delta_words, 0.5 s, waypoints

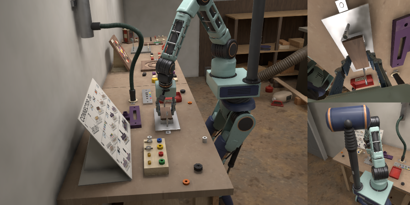R 31 592 1234, -1 94 35, -100 0 -2, 55. Base. Camera 1503, -2 40 92, 100 5 0

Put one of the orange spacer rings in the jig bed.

R up 4 tipaway 0 open 15 B500500500
